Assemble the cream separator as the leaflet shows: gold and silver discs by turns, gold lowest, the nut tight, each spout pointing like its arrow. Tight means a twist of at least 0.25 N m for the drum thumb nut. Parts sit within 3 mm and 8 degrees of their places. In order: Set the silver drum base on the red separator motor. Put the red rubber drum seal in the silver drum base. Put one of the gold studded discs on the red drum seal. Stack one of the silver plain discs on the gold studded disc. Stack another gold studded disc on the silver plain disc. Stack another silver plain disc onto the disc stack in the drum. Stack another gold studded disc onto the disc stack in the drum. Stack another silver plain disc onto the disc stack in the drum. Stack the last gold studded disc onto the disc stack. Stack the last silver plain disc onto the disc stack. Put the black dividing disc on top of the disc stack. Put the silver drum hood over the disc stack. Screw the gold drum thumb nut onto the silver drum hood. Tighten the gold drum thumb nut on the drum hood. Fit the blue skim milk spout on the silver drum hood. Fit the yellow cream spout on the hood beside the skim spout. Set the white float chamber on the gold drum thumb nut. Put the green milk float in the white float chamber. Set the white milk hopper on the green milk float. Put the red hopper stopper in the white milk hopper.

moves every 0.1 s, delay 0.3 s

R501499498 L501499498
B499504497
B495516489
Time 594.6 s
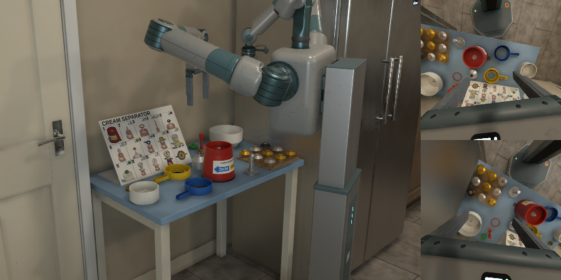C518 R542639841500600500455500411128e605514830 L484632769500600500455500411128e455553690

B490531479
R500496494 B487544470
L500497492 B485552465
B484555464
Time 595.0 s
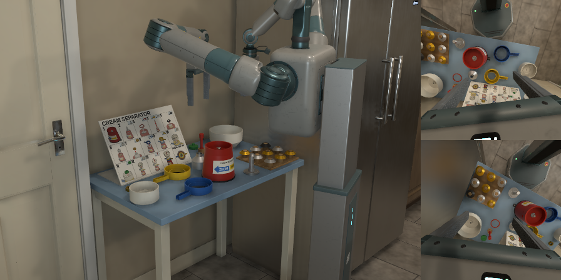C518 R544640839500600499453499412128e606514827 L485633768500600499453499412128e454553689

B485552466
B488543471
B492530479
B496514490
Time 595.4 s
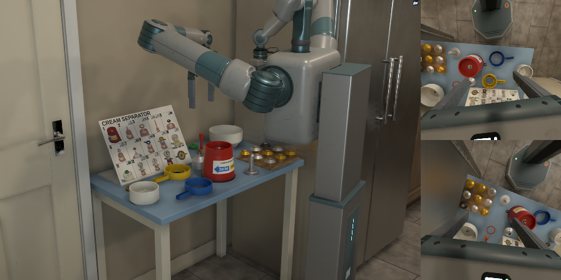C518 R554638818500600500445500417128e615514803 L488632753500600500445500417128e450553680

hold
hold
hold
hold
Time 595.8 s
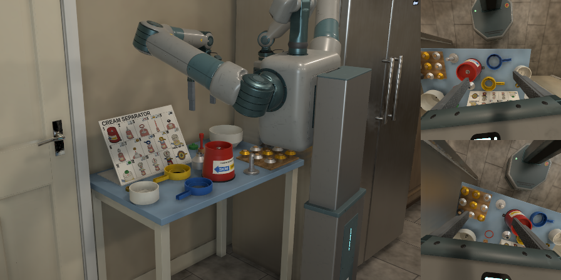C518 R558638809500600500440500420128e619515788 L489632748500600500440500420128e447553676

hold
hold
hold
hold
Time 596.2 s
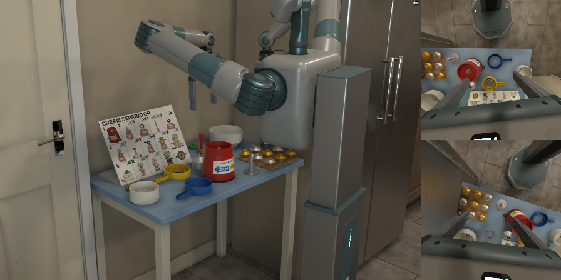C518 R559639811500600500440500420128e619515788 L490632749500600500440500420128e448553676

hold
hold
hold
hold
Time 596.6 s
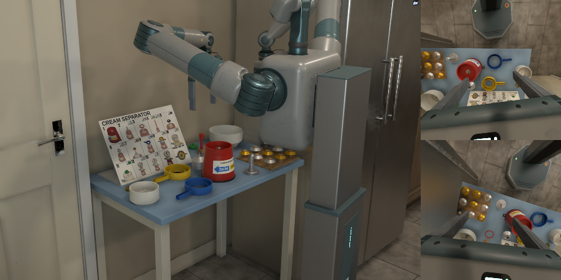C518 R559639810500600500440500420128e619514788 L490632749500600500440500420128e447553676

R507486493e519505500
R514473489e541510497
R523457483e557509488
R529448477e562509481
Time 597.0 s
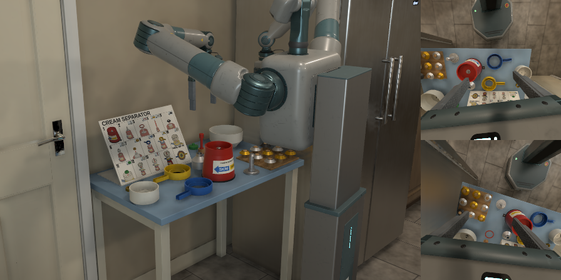C518 R559639810500600500440500420128e619514788 L490632749500600500440500420128e447553676

R532443473e560507475
R533442469e554502469
R533444466e548499464
R534446464e548507468
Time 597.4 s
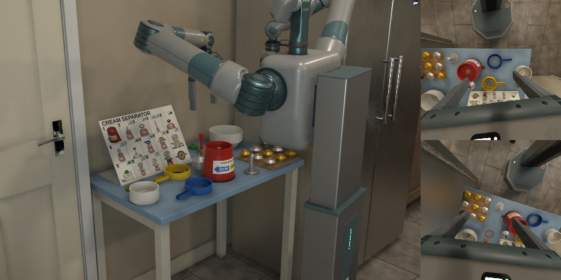C518 R566625805499600500440500420128e636517784 L490632749500600500440500420128e447553676

R536449461e546509467
R537451458e544509465
R538454455e542515469
R537457452e539517470
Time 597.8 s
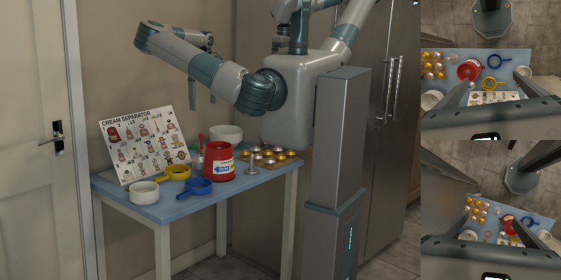C518 R577607794499600501440500420128e655518772 L489632749500600500440500420128e447553676

R537460449e537525477
R537464447e534521473
R537468444
R537472442
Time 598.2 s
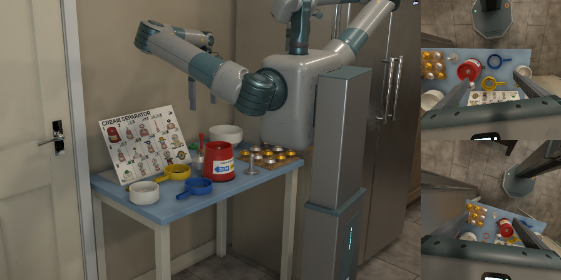C518 R589592780499600501440500420128e671523761 L490632749500600500440500420128e447553676

R537477439
R535481437e526516459
R531487443e522514458
R522492459e514508466
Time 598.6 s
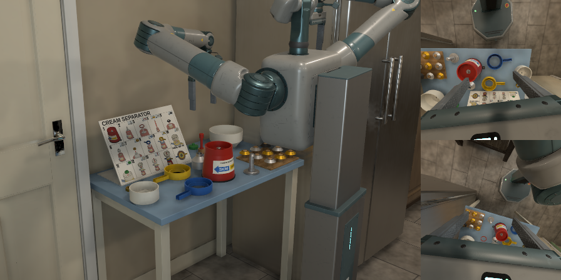C518 R601581762499600501440500420128e683529749 L490632749500600500440500420128e447553676

R512496477e506501477
hold
hold
hold
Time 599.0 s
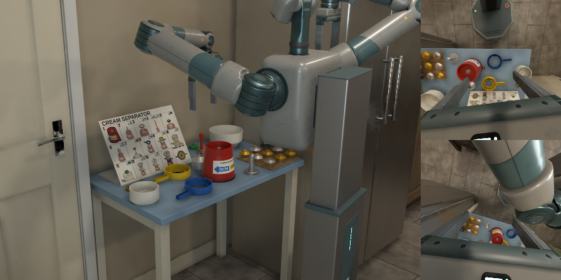C518 R611577745499600501440500420128e692534732 L490632749500600500440500420128e447553676

hold
R501499497
hold
hold
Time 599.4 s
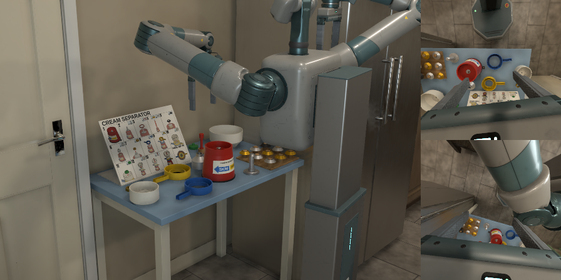C518 R611577745500600500440500420128e692534731 L490632749500600500440500420128e447553676

R500499496
hold
R501499496
hold
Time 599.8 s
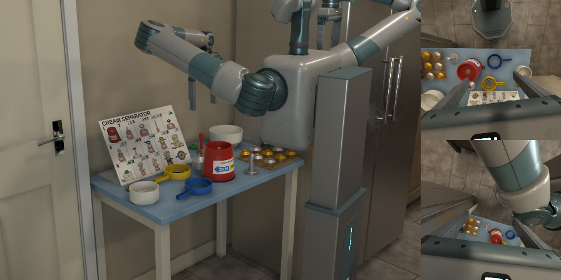C518 R611577744500600500440500420128e692534731 L490632749500600500440500420128e447553676

hold
hold
R500499498
hold
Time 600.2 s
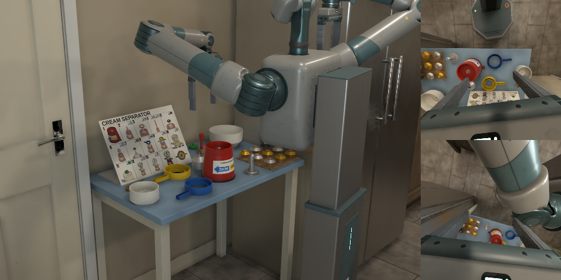C518 R612577744500600500440500420128e692534730 L490632749500600500440500420128e447553676

B502495496
B506486490
B511475482
B515465475
B518456468
B521449463
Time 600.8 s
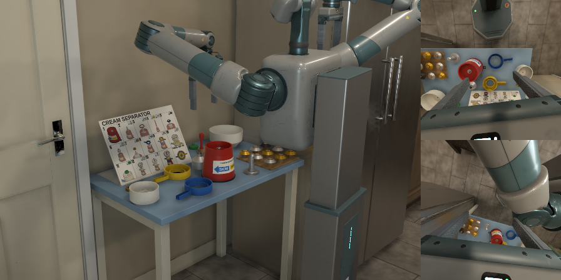C518 R613577744500600500439500421128e693534732 L491632751500600500439500420128e448553680

B523444459
B524440457
B524438455
B525437454
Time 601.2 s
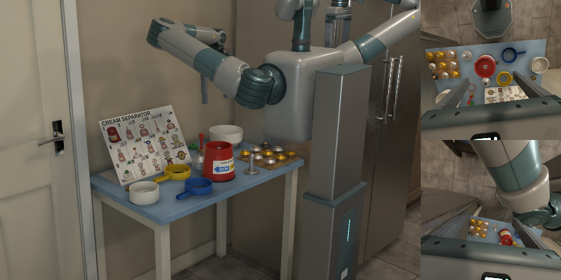C518 R628577764500600500431500427128e709534742 L508632783500600500431500427128e459553721

B525438455
B524441457
B521446460
B519453465
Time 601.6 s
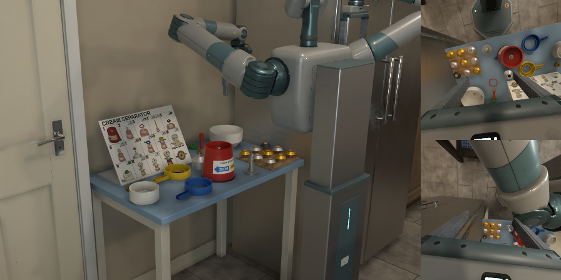C518 R648577781500600500423500436128e723534749 L531632814500600500423500436128e473553753

B516461471
B513470478
B509480485
B504490493
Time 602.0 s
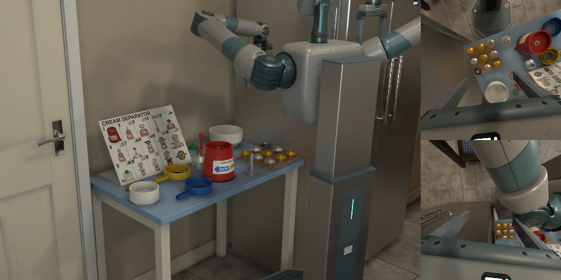C518 R670577797500600500416500445128e740534755 L557632843500600499416500445128e492553789

hold
hold
hold
hold
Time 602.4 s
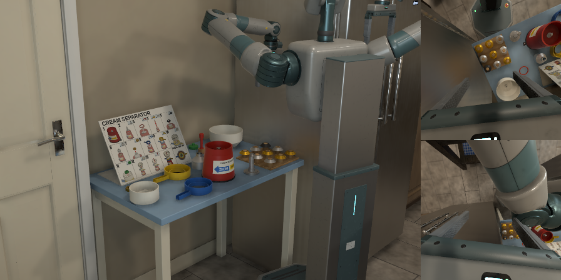C518 R679577802500600500414500449128e747533757 L569632854500600500414500449128e501553803

hold
hold
hold
hold
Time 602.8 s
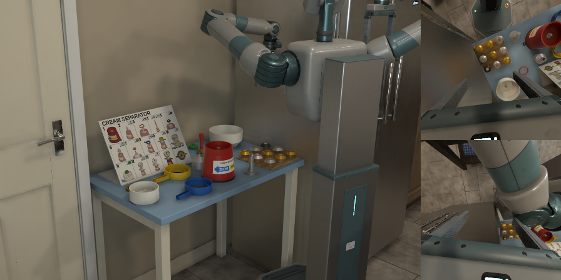C518 R678577801500600500414500449128e747534758 L568632853500600500414500449128e501553803

hold
hold
hold
L496510489
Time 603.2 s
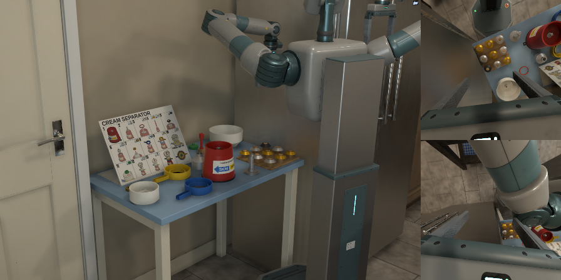C518 R679577801500600500414500449128e747534758 L568632853500600500414500449128e501553803

L492522478500500500460
L486536464500500500460
L483544457500500500460
L481549452500500500463
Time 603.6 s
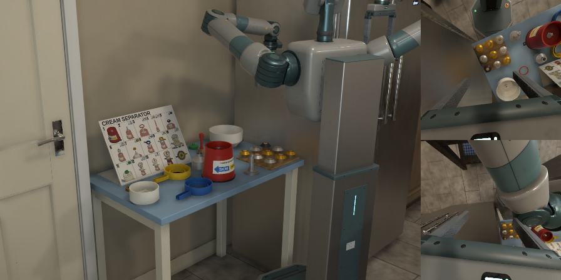C518 R679577802500600500414500449128e747534758 L568634852500600500414500449127e499554802

L481551451e472523487
L482552451e474524487
L482552451e475526487
L482552450e476530487
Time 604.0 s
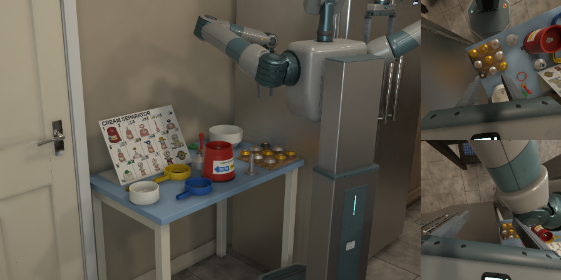C518 R679577801500600500414500449128e747534758 L563646841500600500414500449050e492559799

L481551450e476532486
L482551450e477536486
L482551451e477537485
L482551451e477540483
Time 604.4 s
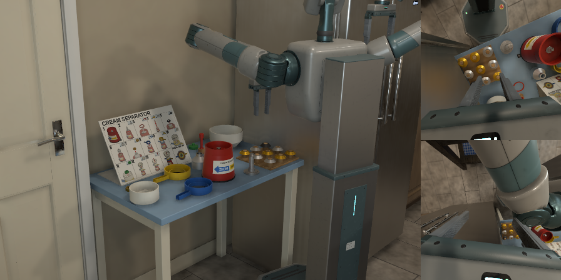C518 R679577801500600500414500449128e747534758 L557664825500600500414500449050e483568794

L482551452e479542482
L484546456e481541481
L486537463e484534482
L491524476500500500500e491523488
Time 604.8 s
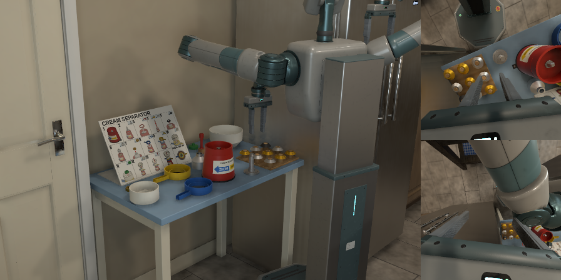C518 R679577801500600500414500449128e747534758 L551682809500600500414500449050e476580789

L496511487e495510494
L499504495
hold
hold
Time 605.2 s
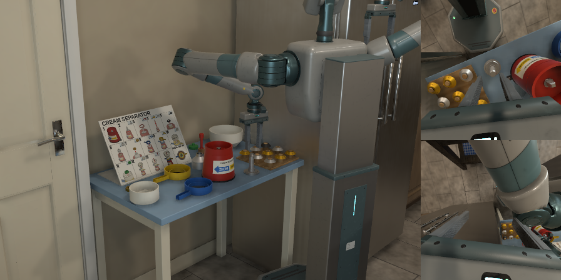C518 R679577801500600500414500449128e747534758 L546695796500600500414500449050e470592784

hold
hold
hold
L499499498
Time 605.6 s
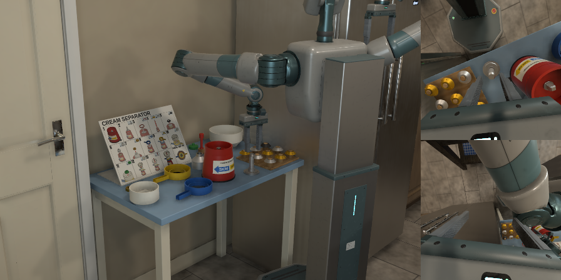C518 R679577801500600500414500449128e747534758 L546696795500600500414500449050e470593783

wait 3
L499513500
L499526500
L499535500
L500534499
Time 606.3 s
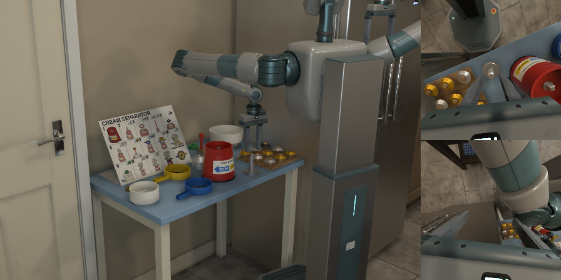C518 R679577801500600500414500449128e747534758 L545696795500600500414500449050e470593783

L500524499
hold
hold
L500500499500500500466
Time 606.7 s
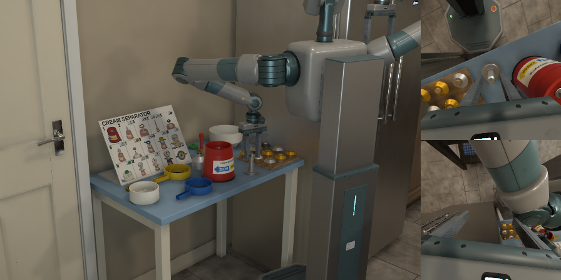C518 R679577801500600500414500449128e747534758 L545707795500600500414500449050e470601783

hold
hold
hold
L499498499
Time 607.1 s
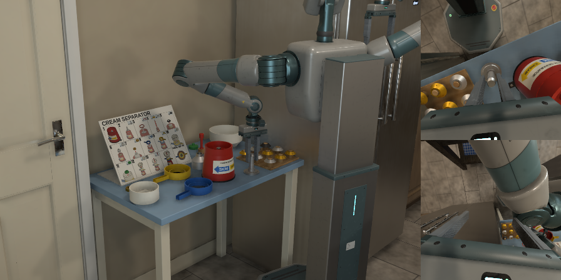C518 R679577801500600500414500449128e747534758 L545709795500600500414500449021e471604783

L499490499
L499478499e499482501
L499462500e496466501
L497449500e496456499
L500499499
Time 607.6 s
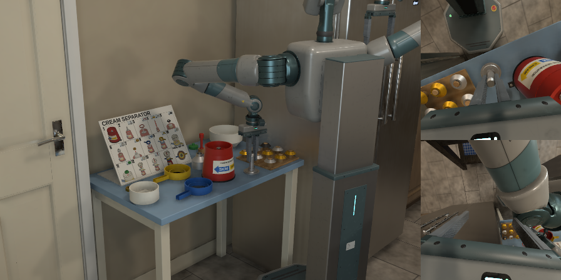C518 R679577801500600500414500449128e747534758 L545708795500600500414500449021e471603783

hold
hold
hold
hold
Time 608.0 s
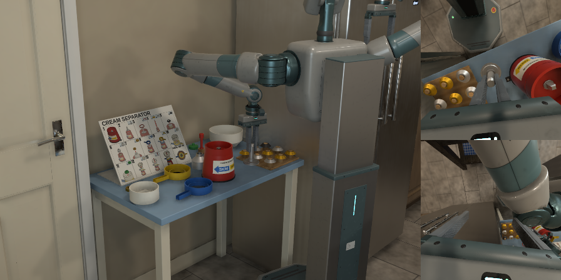C518 R679577801500600500414500449128e747534758 L545702795500600499414499449021e470598783

R501498498500500500460 L500496498
R503494503500500500460e504502514 L500484498
R505490509500500500460e507505526 L499468499
R507486514500500500464e507504528 L496451501
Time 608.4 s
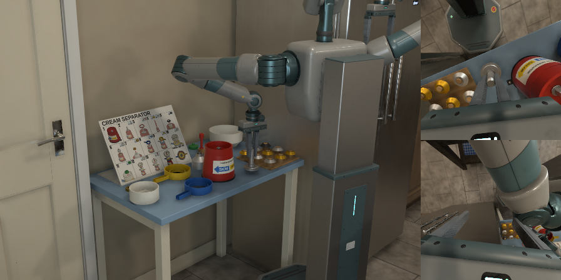C518 R679577801500600500414500449128e747534758 L545704795500600499414500449021e470599783

R508485515e504501522 L491439503
R508484514 L484433504
R507486512 L476434504
R504490508 L465439503e480445456
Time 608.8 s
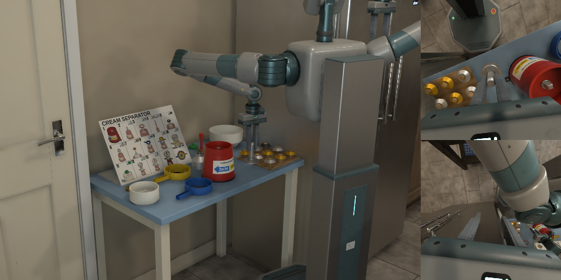C518 R680574805500600500414500449060e749535764 L544693796500600500414500449021e469592782

L456446502e476453445
R500497500 L446459495e473466434
L440473486e471483426
L440491474e471498422
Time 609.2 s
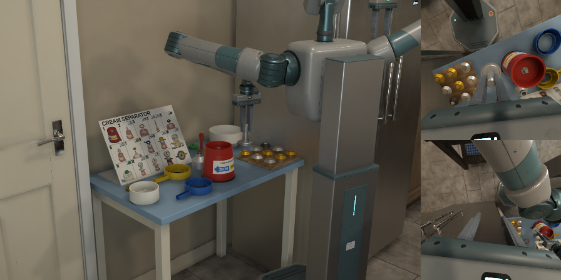C518 R683570809500600499414499449060e749535768 L536672797500600500414500449021e464573773

L444506465e476512426
L457519466e481520440
L471525471e488522459
L485521482e493516478
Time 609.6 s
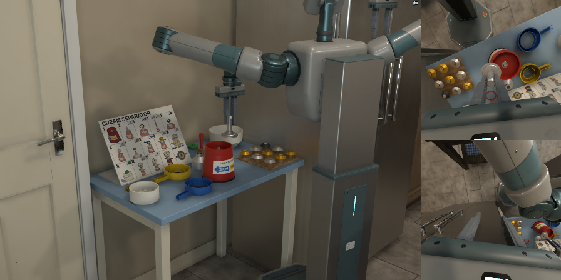C518 R683569809500600500414500449060e749535768 L516664793501600500414500449021e454565749

hold
hold
hold
hold
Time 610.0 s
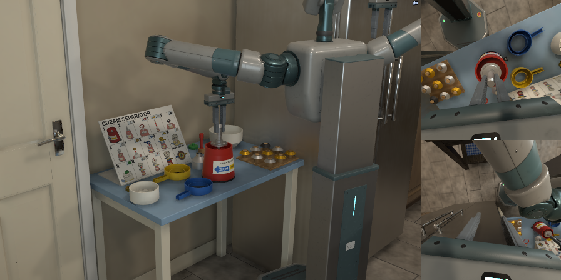C518 R682569809500600500414500449060e749534768 L506671784500600500414500449021e448572731

hold
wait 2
R501500500
hold
hold
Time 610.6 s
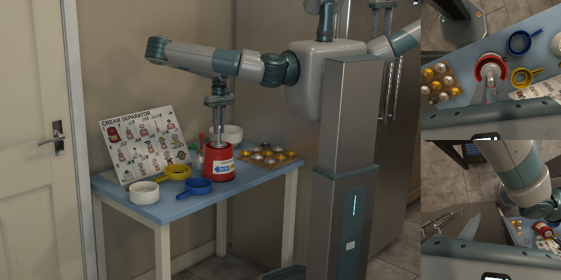C518 R682569809500600500414500449060e749534768 L506671784500600500414500449021e448572731

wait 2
L501500500
L501502500
L501504500
L501506500
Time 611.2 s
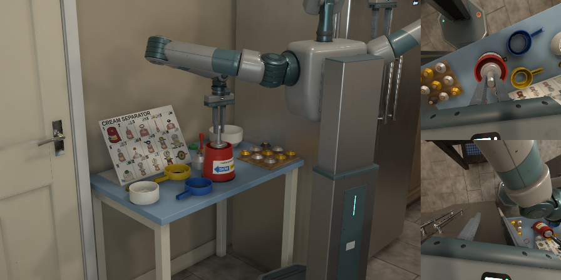C518 R682569810500600500414500449060e749535769 L507672784500600500414500449021e448572731

L501506499
L501507499e499510501
L501506498e498513498
L500506499e499514499
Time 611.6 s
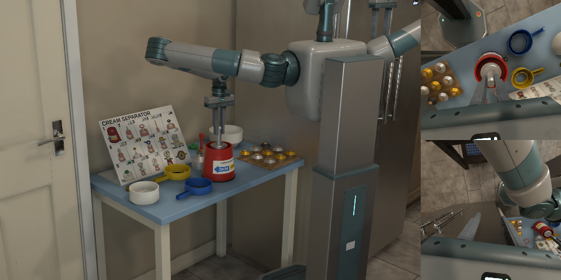C518 R682569810500600500414500449060e749535769 L507674784500600500414500449021e448573733

L501506499e499512499
L501498499e501497500
Le501496499
hold
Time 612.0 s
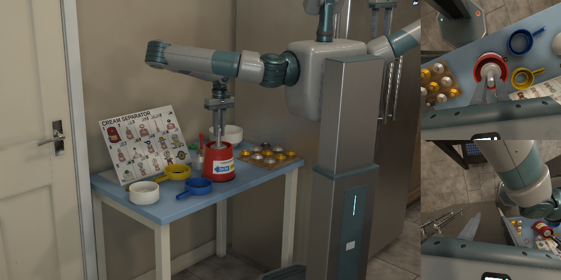C518 R682569809500600500414500449060e749535769 L507675784499600499414499449021e448576733

hold
hold
hold
L500499500500497500500
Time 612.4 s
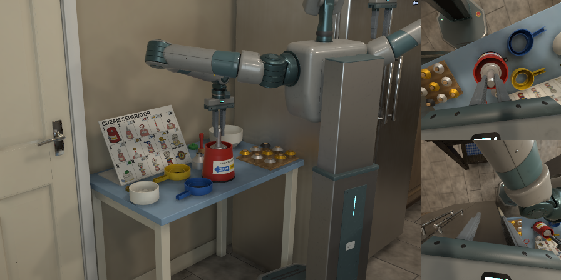C518 R682570810500600500414500449060e749535768 L507675784500600499414499449021e448576732

L500500500500490500500
L500501500500483500500
L501502499501479500500
L501502499501477500500
